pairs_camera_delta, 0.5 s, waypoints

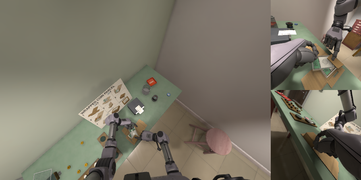R 59 438 853, -34 34 88, -93 -25 -26, 0, tips 33 78 94, 26 110 121, 5 40 64, -11 38 58, -27 36 55. L -44 366 846, 34 84 43, -85 47 -24, 0, tips 33 -78 94, 26 -110 121, 5 -41 64, -11 -37 59, -27 -36 55. Base. Camera 1834, 0 -41 -91

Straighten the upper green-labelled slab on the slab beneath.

R: position x=+0 y=+0 z=+0 rotation rx=+0.0 ry=+0.1 rz=+0.0 thumb thumb_x=+0 thumb_y=-1 thumb_z=+0 index index_x=+0 index_y=-3 index_z=+2 middle middle_x=+0 middle_y=+0 middle_z=+0 ring ring_x=+0 ring_y=+0 ring_z=+0 little little_x=+0 little_y=+0 little_z=+0 | L: position x=+13 y=+2 z=+1 rotation rx=-3.0 ry=+0.3 rz=-1.0 thumb thumb_x=+0 thumb_y=+0 thumb_z=+0 index index_x=+0 index_y=+1 index_z=+0 middle middle_x=+0 middle_y=+0 middle_z=+0 ring ring_x=+0 ring_y=+0 ring_z=+0 little little_x=+0 little_y=+0 little_z=+0 | base forward=+0 left=+0 turn_left=+0.0
